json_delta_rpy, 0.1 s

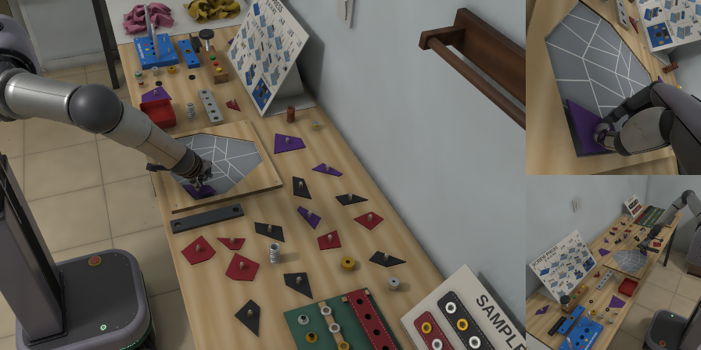R 444 -197 33, 0 0 -100, 63 78 0, 2, tips 13 29 105, 13 50 106, 5 37 58, -9 34 52. Base. Camera 293 -1204 1002, 23 69 -68, 95 -32 -1

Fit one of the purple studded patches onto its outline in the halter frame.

{"arm": {"position": {"x": 0.3, "y": 0.2, "z": -3.3}, "rotation": {"roll": 0.2, "pitch": -0.1, "yaw": -0.3}, "grip": 0.00}}
